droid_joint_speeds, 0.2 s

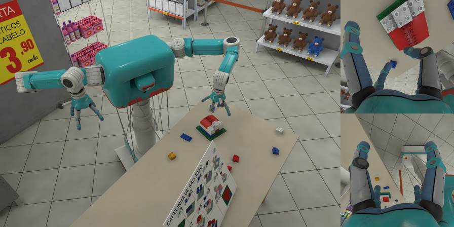R joints 127 102 -92 117 122 -105 -93, 327 -393 326, 0 1 -100, -70 71 1, 126, tips 0 -73 123, 72 0 123, 0 72 123, -72 0 123. L joints 85 68 -74 107 -81 87 -14, 450 269 128, -4 -1 -100, 33 -94 0, 40, tips 0 27 122, 86 0 116, 0 -27 123, -87 0 115. Torso joints 346. Base. Camera 1238 -482 1137, -62 36 -70, 52 85 -3

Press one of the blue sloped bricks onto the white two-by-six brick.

[-0.01, 0.00, -0.01, 0.00, -0.01, 0.01, -0.01, 0.00, 0.000, 0.000, 0.000, 0.000, 0.000, 0.000, 0.000, 0.000, 0.000, 0.000, 0.000, 0.000, -0.29, 0.84, -0.13, 1.01, -0.20, -0.43, 1.17, 0.66, 0.000, 0.006, 0.004, 0.006, 0.000, -0.002, 0.000, -0.005, 0.004, -0.011, 0.000, -0.008, 0.003, 0.000, 0.000, 0.00]
